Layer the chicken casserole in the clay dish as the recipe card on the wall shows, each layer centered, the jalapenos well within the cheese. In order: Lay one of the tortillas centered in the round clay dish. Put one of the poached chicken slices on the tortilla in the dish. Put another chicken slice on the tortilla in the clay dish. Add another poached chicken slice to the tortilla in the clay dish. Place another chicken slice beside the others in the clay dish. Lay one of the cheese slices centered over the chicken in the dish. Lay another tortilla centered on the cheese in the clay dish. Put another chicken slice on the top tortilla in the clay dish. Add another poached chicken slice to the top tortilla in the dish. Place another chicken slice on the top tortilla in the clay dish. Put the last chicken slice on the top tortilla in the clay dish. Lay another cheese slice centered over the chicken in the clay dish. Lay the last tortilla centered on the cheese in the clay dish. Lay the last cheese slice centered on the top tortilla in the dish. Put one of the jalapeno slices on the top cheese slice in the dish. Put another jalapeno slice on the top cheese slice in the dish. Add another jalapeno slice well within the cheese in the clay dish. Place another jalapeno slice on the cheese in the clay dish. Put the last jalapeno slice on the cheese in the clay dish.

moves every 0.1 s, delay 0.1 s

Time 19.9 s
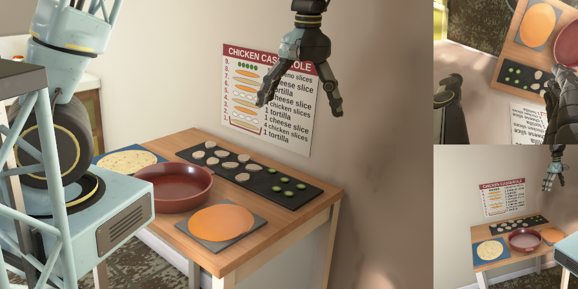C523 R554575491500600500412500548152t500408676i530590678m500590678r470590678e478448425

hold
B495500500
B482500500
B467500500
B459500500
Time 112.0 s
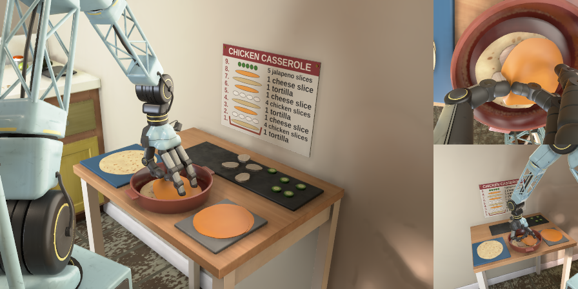C523 R464648526505600496582493443000t500496657i530594676m500519659r470599675e428494457

R492500506
R490500507
R491499506i500501500m500494497r500500499
R494499503t500499499i500508496m500495498r500507496
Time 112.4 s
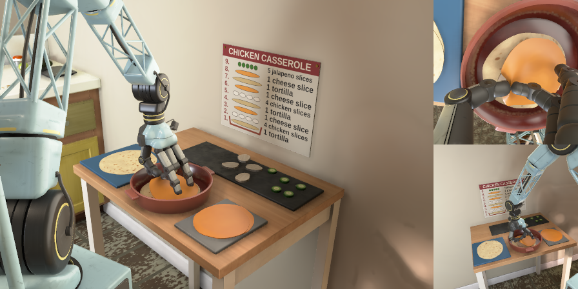C523 R461648528506600496582493443000t500496657i530594676m500519659r470599675e427494458

R498500501t500490501i500519489m500498500r500515491
Rt500484501i500522487m500500501r500519488
Rt500485501i500520487r500515489
Ri500514489r500511491
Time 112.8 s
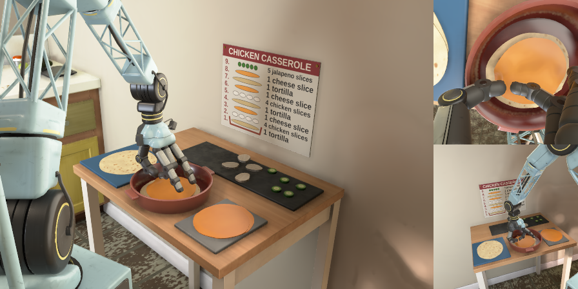C523 R460648529506600496582493443009t500486658i530615665m500518660r470615665e426495458

Rt500496500r500508493
hold
hold
Ri500504497
hold
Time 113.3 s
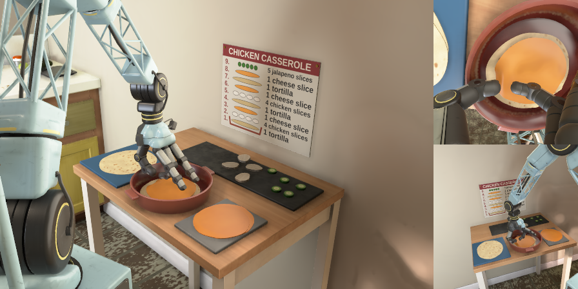C523 R460648529505600496582493443016t500479658i530622659m500518660r470624657e426495458

Ri500502498
hold
R500499500t500498501m500502500
R498493501500499500500t500495501m500504500
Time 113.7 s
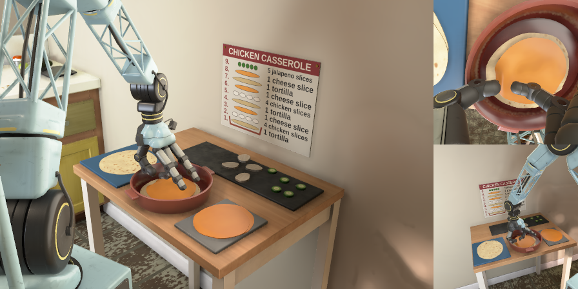C523 R460648529505600496582493443016t500479658i530625657m500518660r470624657e426495458

R493486504500497500500
R480485513500490500500t500497500
R466489522500483500500
R457497527500479499500
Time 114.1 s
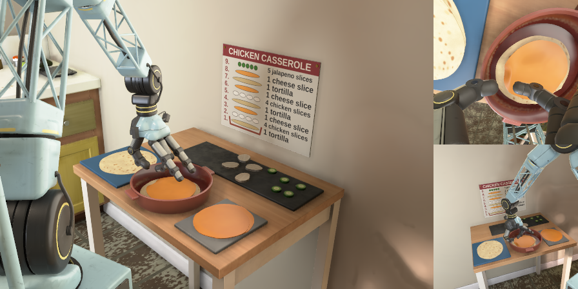C523 R454643533506600496587493452023t500475658i530625657m500522660r470624657e425493456

R454503529500478499500
R453507529500477500500
R454506529500477500500
R455506528501478500500
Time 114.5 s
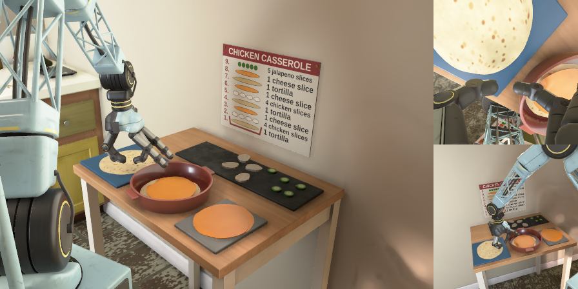C523 R434644546508600498598492484024t500475658i530625657m500522660r470624657e418497461

R454506529501478501500
R456509528501478501500
R461511526501480500500
R472512518501487500500
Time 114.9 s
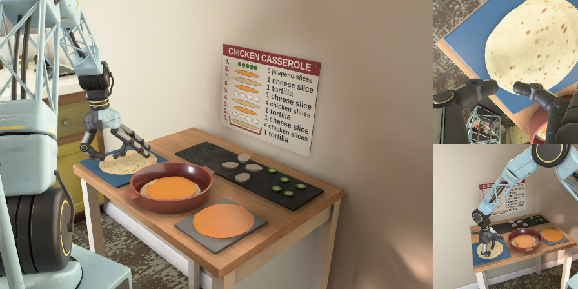C523 R414648558508600501598492518024t500475658i530625657m500522660r470624657e413503468

R484511509501493500500
R495507503501497501500
hold
hold
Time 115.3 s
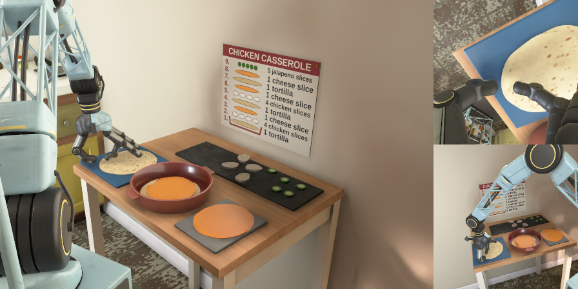C523 R408652562508600502596492528024t500475658i530625657m500522660r470624657e410507473

hold
hold
hold
R501502500
R502504501
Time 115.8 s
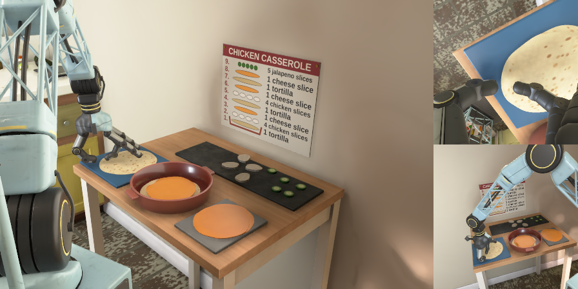C523 R408652562507600503596492528024t500475658i530625657m500522660r470624657e410507472

R502505501
R502505501
R501505500
R501506500
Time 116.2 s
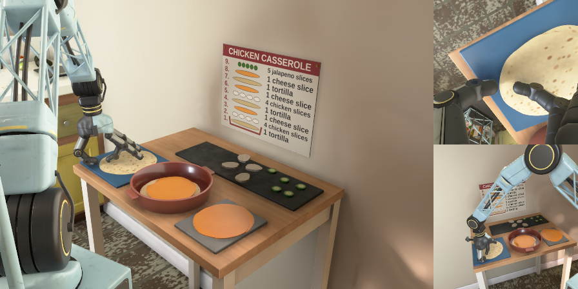C523 R409654563507600503596492528024t500475658i530625657m500522660r470624657e410508474

R500505500
R500503500
R500500500
hold
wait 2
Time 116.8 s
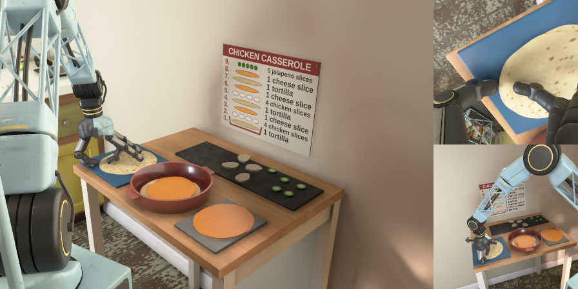C523 R409655563507600503596492528024t500475658i530625657m500523660r470624657e410509475

hold
Rm500501500
hold
R500501500
R500502500t500502500m500499500
R500502500t500505500m500495500
hold
Rm500495500
Rt500503500m500495500
hold
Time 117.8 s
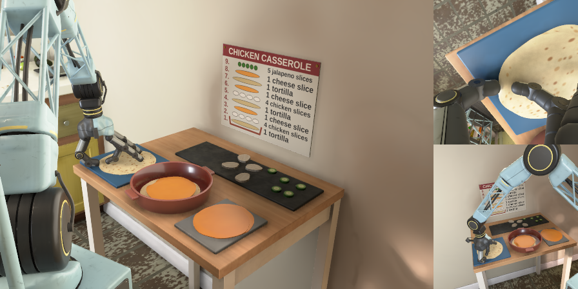C523 R409656563507600503596492528016t500480657i530625657m500519660r470624657e410509475

Rt500503501m500496501
Rt500503501m500496501
Rt500503500m500496500
Rt500504500m500495500
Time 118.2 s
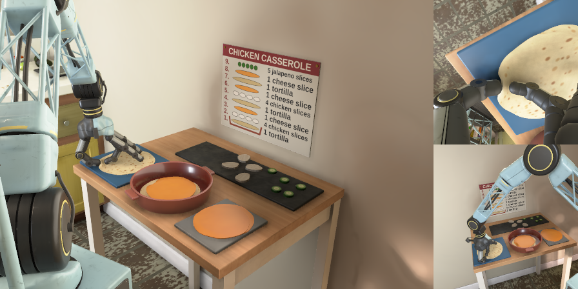C523 R409655563507600503596492528010t500482658i530625657m500515660r470624657e410509475

Rt500504500m500495500
Rt500504500m500500501
Rt500504500
Rt500504500
Rt500504500
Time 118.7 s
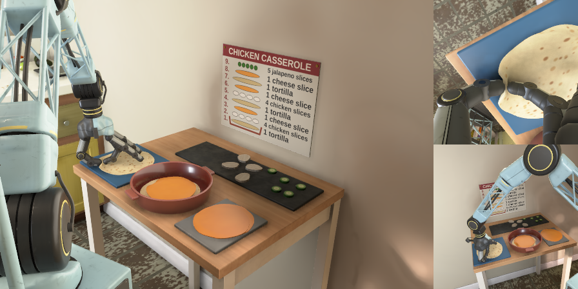C523 R409655563507600503596492528002t500487658i530625657m500513660r470624657e410509475

Rt500505499m500501500
hold
Rt500500499i500499501m500498500
Rt500501498i500496503m500495498r500496503
Rt500503497i500493506m500492497r500493506
Ri500493506m500492497r500493506
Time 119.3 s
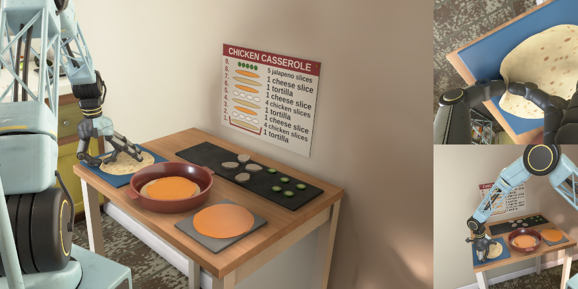C523 R409656563508600503596492528001t500489658i530622659m500513659r470622659e410509475

R500499500i500492506r500492506
R500496500i500492506r500492506
R502492500i500492506r500492506
R504489500i500492505r500492505
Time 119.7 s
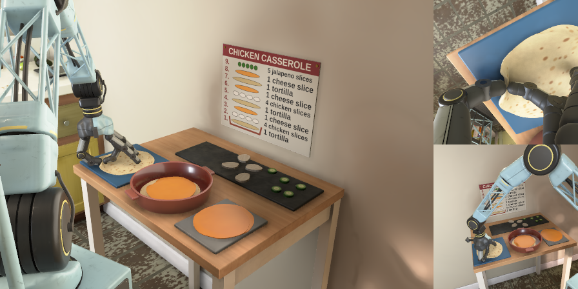C523 R409654563507600503596492528000t500489658i530613666m500512659r470613666e410509474

R506486501i500492505r500492505
R507483502i500492505r500492505
R509481503i500492505r500492505
R510482502r500494503
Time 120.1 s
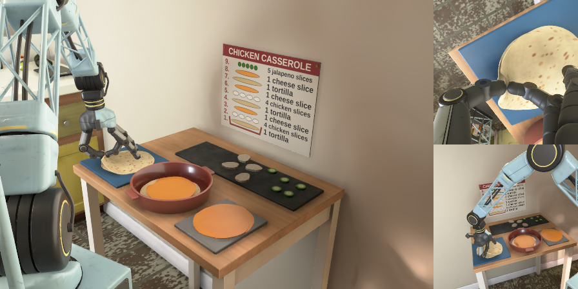C523 R411648564507600503596492527000t500489658i530604672m500512659r470604672e412506472

R507489501i500497501r500497501
R503496501i500499500r500498500
Ri500499500r500497501
Ri500497501r500496502
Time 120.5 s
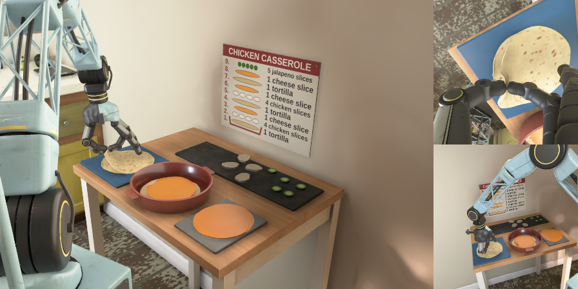C523 R414644564507600503596492528000t500489658i530599675m500512659r470598675e414504470

hold
Ri500497501
R500499500
R503494501m500494497
R506487501
R511476502500499500500
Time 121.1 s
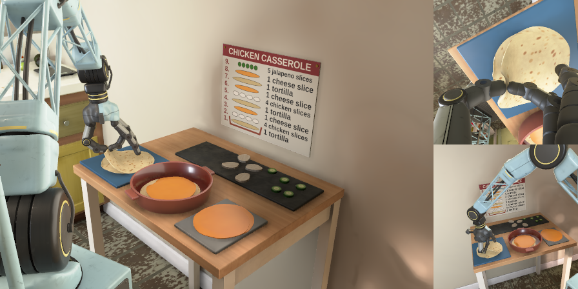C523 R414643564507600503596492528000t500489658i530595676m500512659r470595677e414504470

R516466504500498500500t500503498m500495498
R520461504499495500500
R522460504500492499500
R525460504500487499500
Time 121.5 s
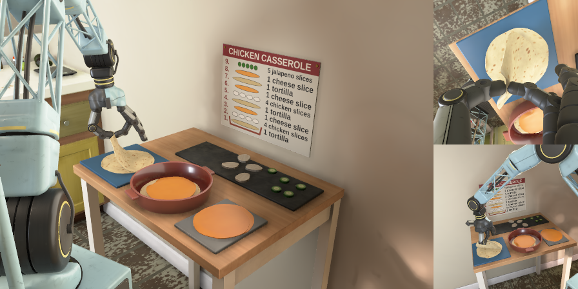C523 R421630566507600503595492531000t500489658i530595676m500512659r470594677e418500465

R527460503500483499500
R533462502501480498500
R537466499501478498500
R543473496501477499500
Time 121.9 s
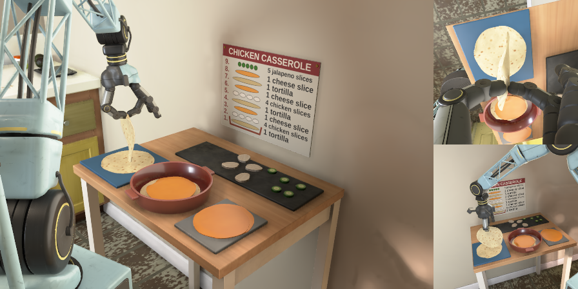C523 R433612567509599506584490553000t500489658i530595676m500512659r470595677e425495458

R549481494501477499500
R551487492501477499500
R551491490501477499500
R552494490502478499500
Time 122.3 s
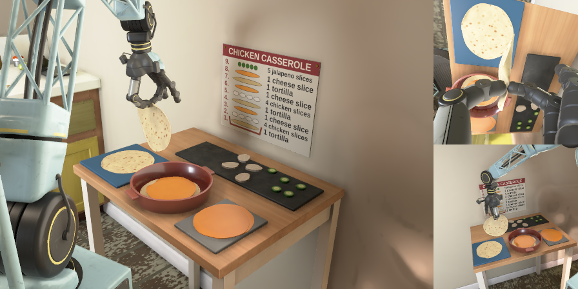C523 R453603565507599510560488579000t500489658i530595676m500512659r470595677e435491451

R552495490502479499500
R545501487501481499500
R534509483501484499500
R517516477500491500500
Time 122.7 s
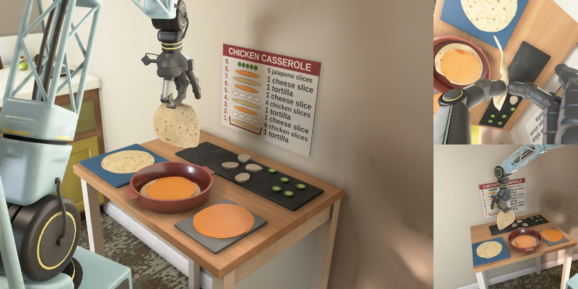C523 R475602560505599514532485594000t500489658i530595676m500512659r470595677e445489446

R501519473
R492520471499500500500
R491518469
R493518469
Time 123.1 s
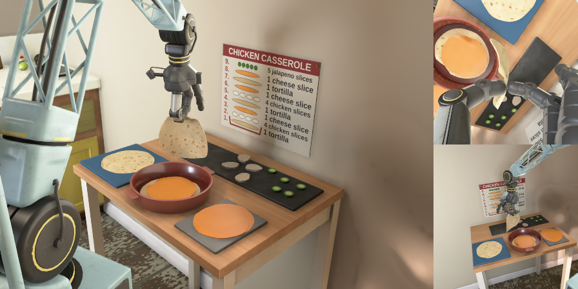C523 R478610549503599514524486596000t500489658i530595676m500512659r470595677e447487441

R493518470499500500500
R493520472498500500500
R493521472
R493521473
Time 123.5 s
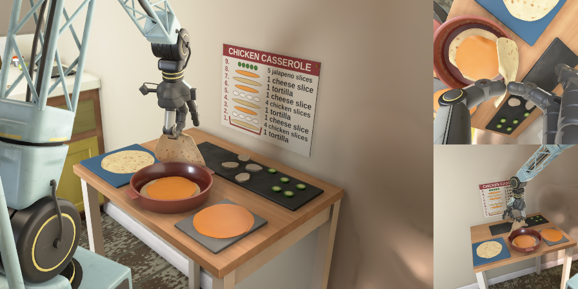C523 R474618536504599513524486596000t500489658i530595676m500512659r470595677e445484435

R494521474499500501500
R494524475
R494527476498500500500
R494528477498500500500
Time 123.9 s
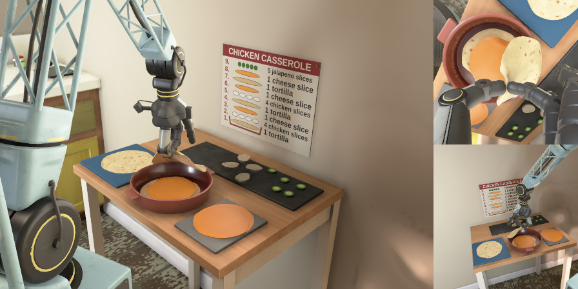C523 R472628524503599512524488596000t500489658i530595676m500512659r470595677e444483432

R495528479498500501500
R496526482496500501500
R497523486494500501500
R497519491494500502500
